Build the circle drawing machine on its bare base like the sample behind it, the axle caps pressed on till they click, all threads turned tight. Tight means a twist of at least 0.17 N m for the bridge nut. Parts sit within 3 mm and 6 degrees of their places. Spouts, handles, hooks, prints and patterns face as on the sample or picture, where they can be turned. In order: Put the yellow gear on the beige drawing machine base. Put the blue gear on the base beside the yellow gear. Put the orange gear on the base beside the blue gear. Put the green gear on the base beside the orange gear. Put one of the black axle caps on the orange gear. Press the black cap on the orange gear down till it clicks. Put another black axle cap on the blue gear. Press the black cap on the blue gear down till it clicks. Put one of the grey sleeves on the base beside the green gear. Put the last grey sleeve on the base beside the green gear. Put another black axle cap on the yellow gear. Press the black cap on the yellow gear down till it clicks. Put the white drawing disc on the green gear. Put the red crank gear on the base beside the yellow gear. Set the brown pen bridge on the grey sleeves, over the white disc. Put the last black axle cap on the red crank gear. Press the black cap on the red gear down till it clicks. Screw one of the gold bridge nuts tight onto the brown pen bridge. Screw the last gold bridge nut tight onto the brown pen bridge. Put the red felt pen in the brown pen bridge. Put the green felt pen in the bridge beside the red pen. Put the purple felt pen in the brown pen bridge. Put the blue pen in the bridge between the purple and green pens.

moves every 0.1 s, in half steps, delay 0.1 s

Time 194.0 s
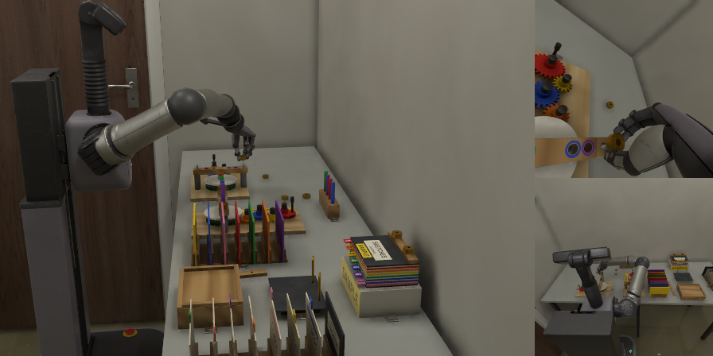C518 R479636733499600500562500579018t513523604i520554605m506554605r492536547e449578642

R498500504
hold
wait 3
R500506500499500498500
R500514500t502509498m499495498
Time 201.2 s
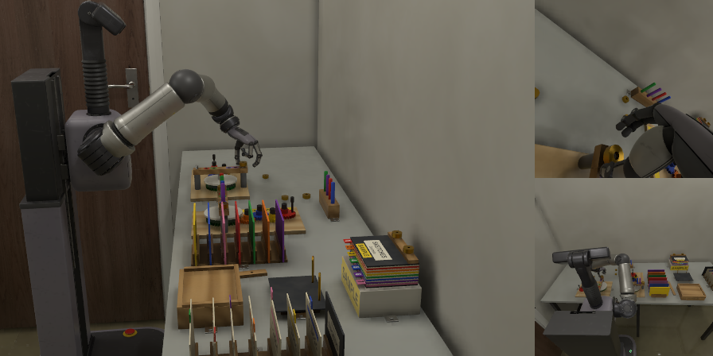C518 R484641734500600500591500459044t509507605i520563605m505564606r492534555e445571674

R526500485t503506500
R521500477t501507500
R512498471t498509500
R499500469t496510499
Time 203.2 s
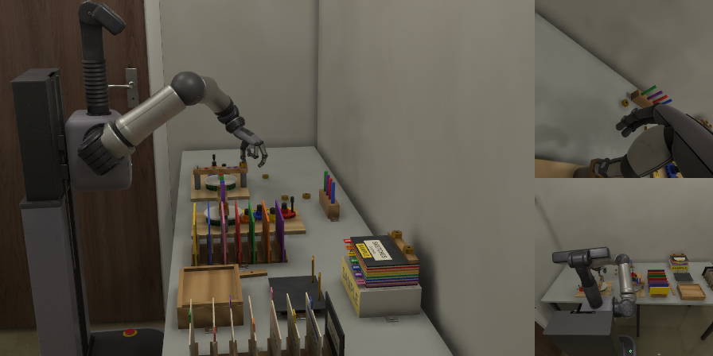C518 R488641733500600500591500459044t518506605i520563605m505564606r492534555e446572673

R485500474t495509499
R474500481t490507499
R464500492t491501500
R463500505t489497501
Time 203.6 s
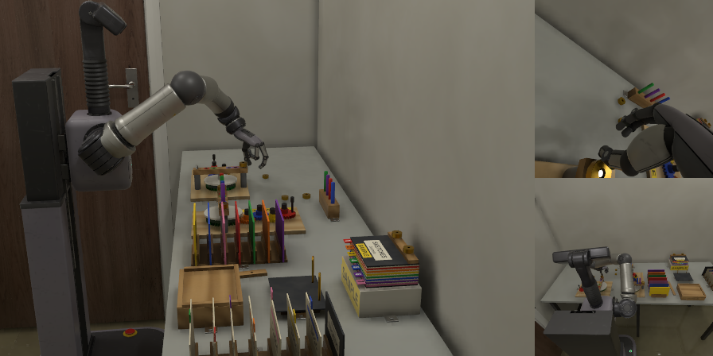C518 R488641729500600500591500459029t520522603i520563605m505564606r492534555e446571669

R465502516t491491501
R475502524t493486502
R481502529t497482502
R477500531t502481503
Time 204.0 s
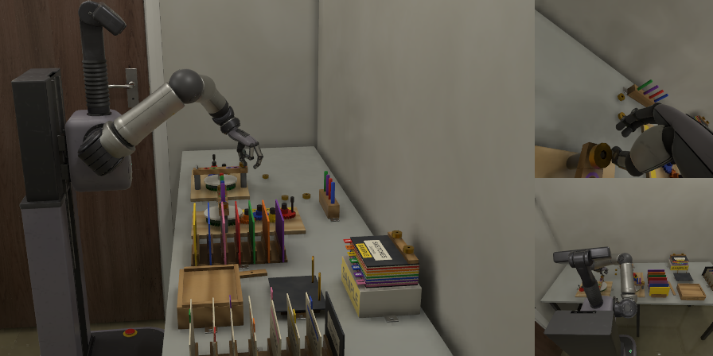C518 R484641729500600500591500459023t507528602i520563605m505564606r492534555e445570670

R474498529500500500500t506483502
R478498521t509490502
R487498509t506501501
Rt504506500
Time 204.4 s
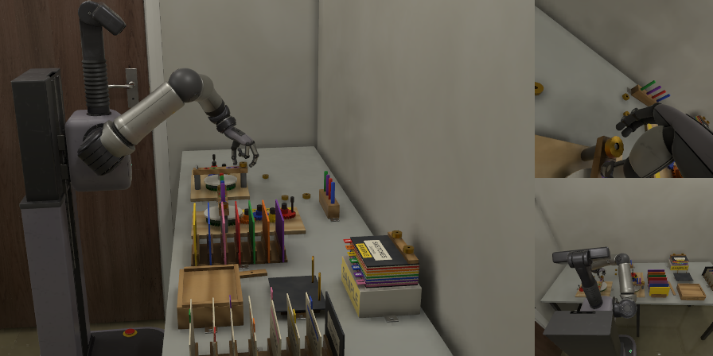C518 R480641734500600500591500459043t509508604i520563605m505564606r492534555e445570673

Rt502507500
hold
hold
R508500495
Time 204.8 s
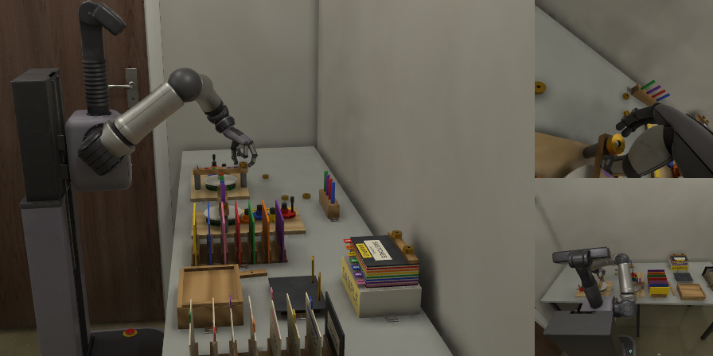C518 R480641734500600499591500459037t513514605i520563605m505564606r492534555e444570674

R519502492
R527502497
R525502505
R524500508
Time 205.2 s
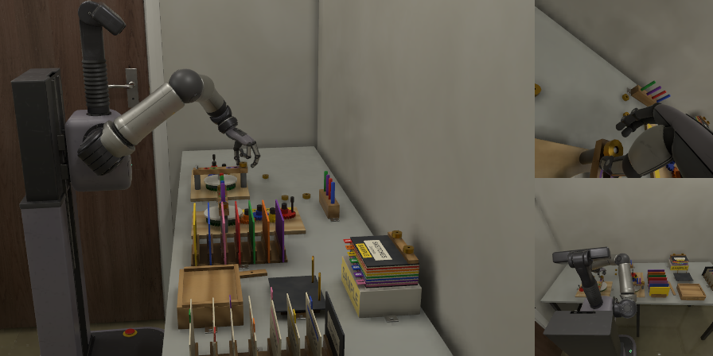C518 R482641733500600499591500459039t512512605i520563605m505564606r492534555e445570673

R527500504t501505499
R530500495t500506499
R530500483t500508499
R524500475t499510499
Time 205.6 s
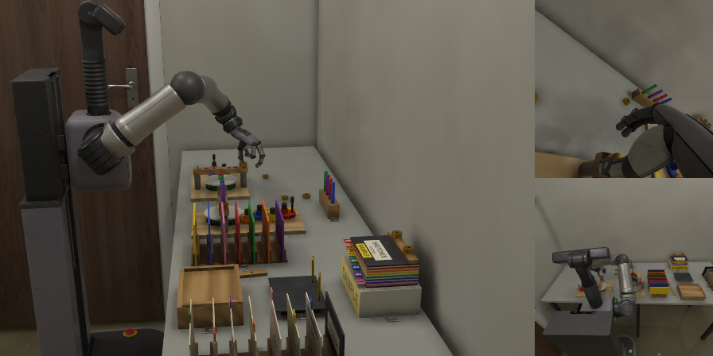C518 R486641734500600500591500459042t514509605i520563605m505564606r492534555e446572674

R514500470t497511499
R499500469t494509499
R485500474t492506499
R473500484t493501500
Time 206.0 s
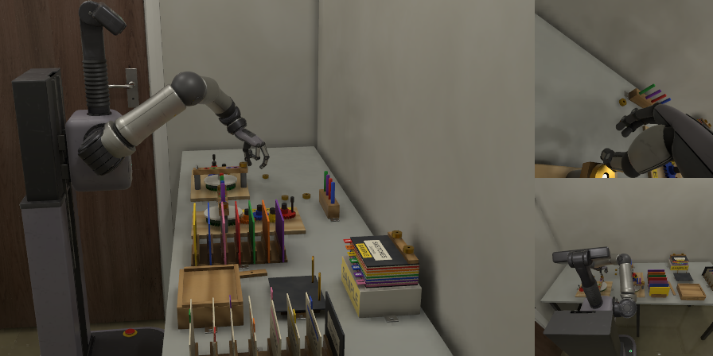C518 R489641730500600500591500459030t516521604i520563605m505564606r492534555e446572671

R466500496t495497500
R467500507t496494501
R469500515t498491501
R476500525t501488502
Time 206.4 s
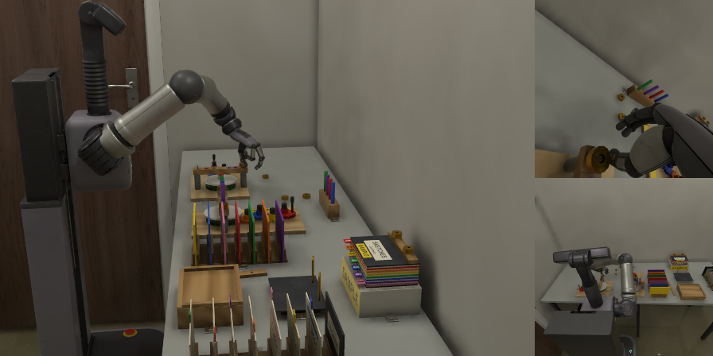C518 R485641728500600500591500459025t508525602i520563605m505564606r492534555e446570669

R486500530t503487502
R500500533t507488502
R511500531t510492502
R520500520t511497501
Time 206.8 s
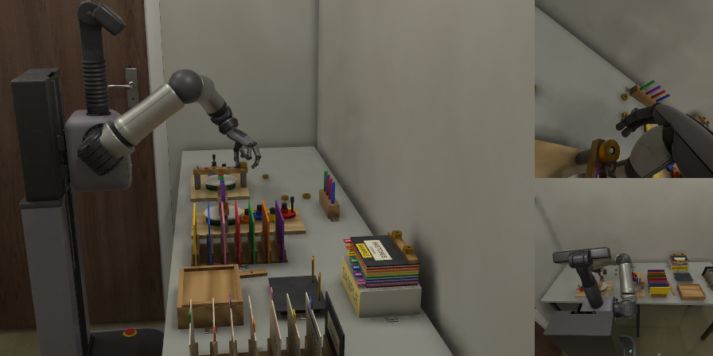C518 R482641732500600499591500459041t506510604i520563605m505564606r492534555e445571672

R525500510t508502500
R527500494t504504500
R526498485t500505500
R521498477t498506500
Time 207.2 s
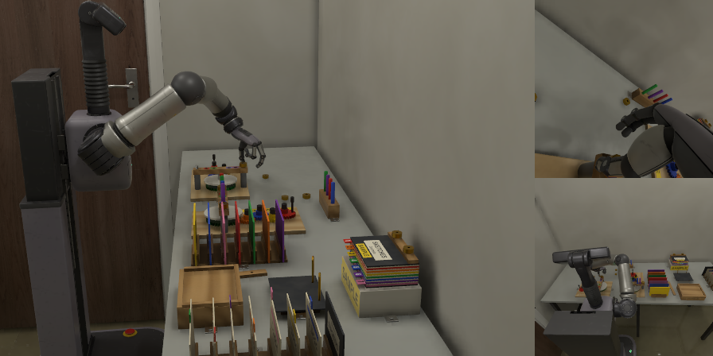C518 R486642734500600499591500459041t517510605i520563605m505564606r492534555e446572674

R511500474t496507500
R496500472t494506499
R485500474t492506499
R474500481t490503499
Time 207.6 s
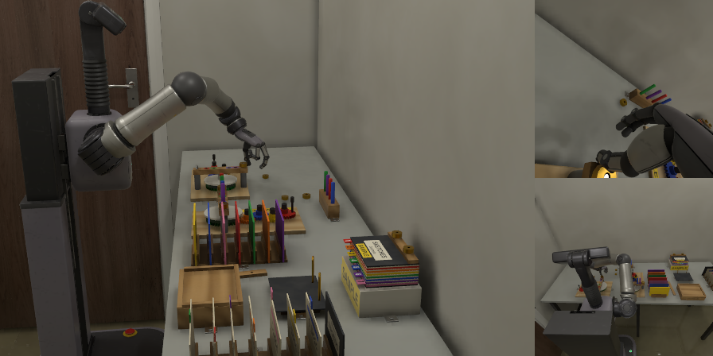C518 R489642730500600500591500459033t519517604i520563605m505564606r492534555e447572671

R464500492t490498500
R463500505t492494500
R466502517t494490501
R476502525t498487502
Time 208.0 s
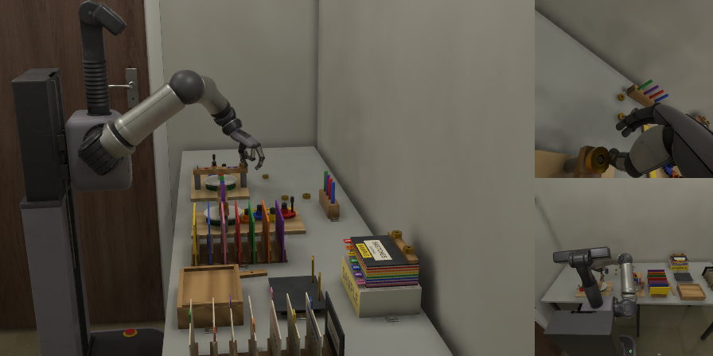C518 R485641728500600500591500459026t508525602i520563605m505564606r492534555e446570669

R485502531t502486502
R497500533t505486502
R506502532t508486502
R515500526t511485502
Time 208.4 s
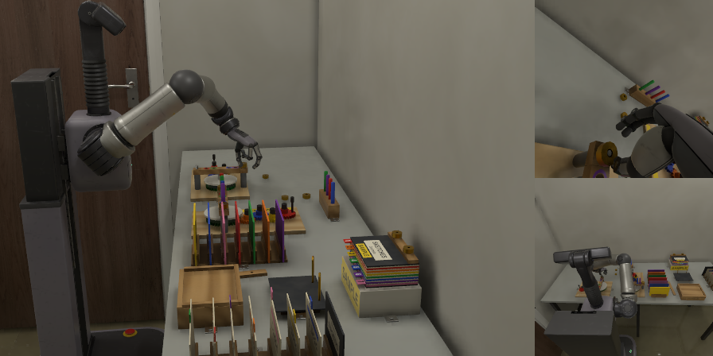C518 R483641731500600499591500459030t500520602i520563605m505564606r492534555e445571672

R520500520t517486502
R525500510t522492502
R530500490t518503501
R521500477t506507501
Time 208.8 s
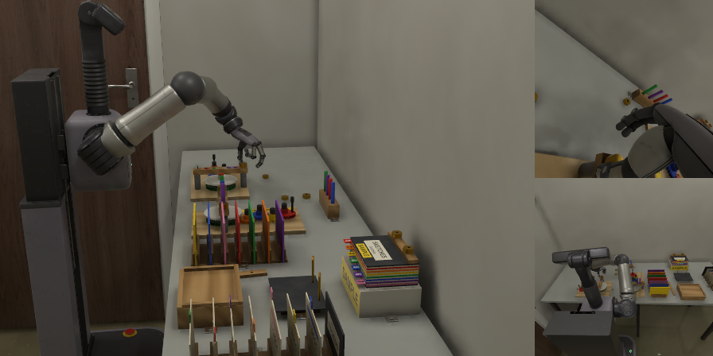C518 R486642734500600499591500459047t516504604i520563605m505564606r492534555e446572674

R510498472t497509500
R495500474t495508500
R486500475t493509500
R474500481t491507500
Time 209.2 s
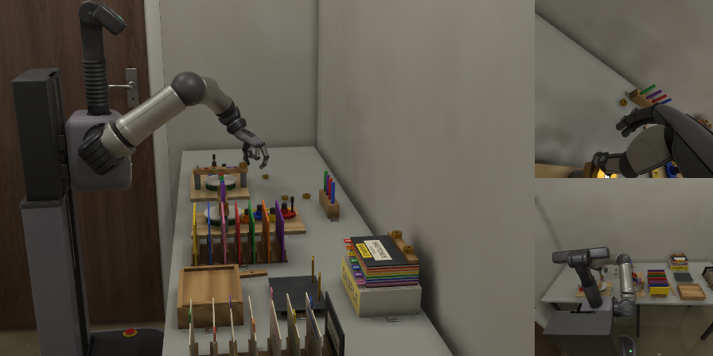C518 R488642731500600500591500459039t524512604i520563605m505564606r492534555e447572671

R465502487t488505500
R465502497t484503500
R466502503t481499500
R472502511t478494501
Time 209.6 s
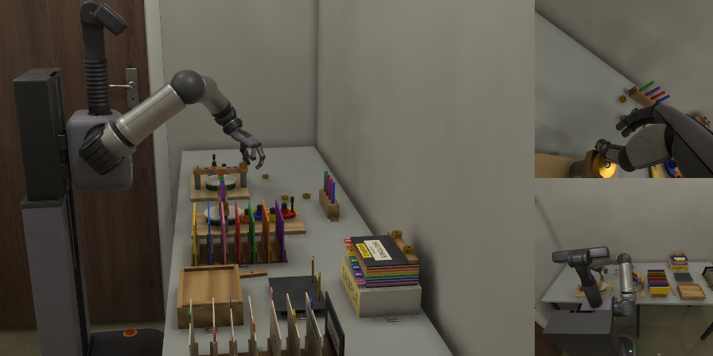C518 R485642730500600500591500458027t529524603i520563605m505564606r492534555e446571670

R477500515t476490501
R470498517t474485502
R464496514t474480501
R464496507t472477500
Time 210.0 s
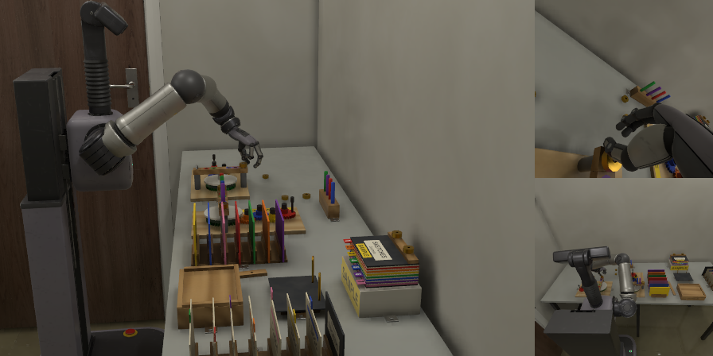C518 R484641733500600500591500458020t522531601i520563605m505564606r492534555e445571673

Rt470473499
Rt470469499
Rt480480497
Rt510502502
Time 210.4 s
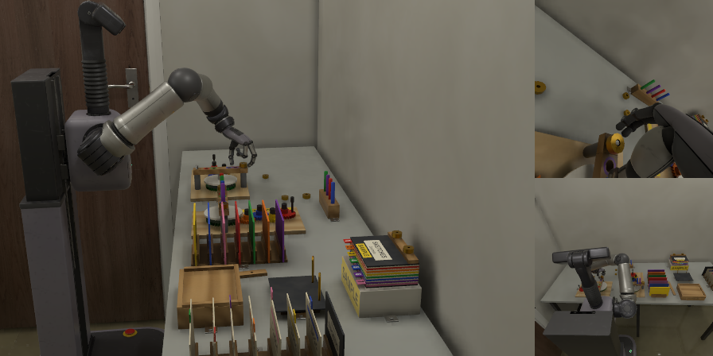C518 R479641733500600500591500459045t494506601i520563605m505564606r492534555e444570674

Rt517510504
Rt516511503
R498498501t509507501
R499498503
